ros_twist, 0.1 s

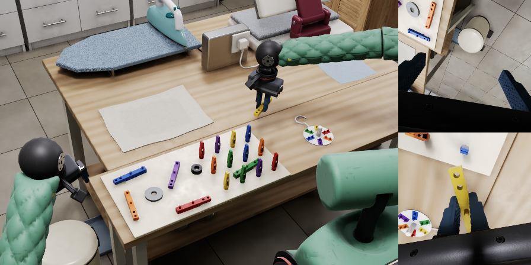R 763 -160 130, 0 0 -100, 81 58 0, 15. L 454 566 295, 37 -16 -91, -23 94 -26, 110. Base. Camera -440 630 1214, 69 -32 -65, -40 -92 3

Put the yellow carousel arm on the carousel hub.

right_twist: {linear: {x: -0.033, y: -0.271, z: 0.004}, angular: {x: -0.04, y: -0.02, z: 0.60}}
right_gripper: {position: 0.000}
left_twist: {linear: {x: -0.002, y: 0.003, z: -0.001}, angular: {x: 0.00, y: 0.00, z: 0.00}}
left_gripper: {position: 0.110}
cmd_vel: {linear: {x: 0.000, y: 0.000}, angular: {z: 0.00}}
